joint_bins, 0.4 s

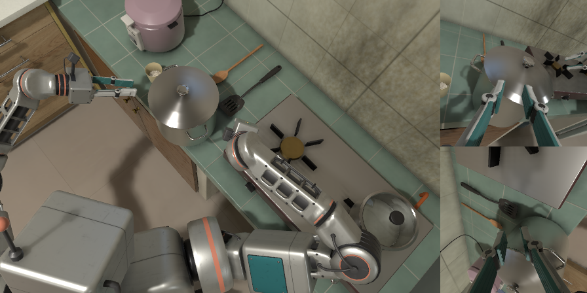R joints 54 127 -3 137 -95 78 142, 475 -449 247, 56 -15 -81, -67 50 -55, 26. L joints 110 10 -62 70 -87 72 -38, 683 -148 274, -1 -90 -44, -96 -12 26, 32. Torso joints 138. Camera 111 -254 1195, 31 -12 -94, -26 -96 4

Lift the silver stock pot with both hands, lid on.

134 116 126 137 133 119 85 45 101 105 146 93 138 86 184 57 128
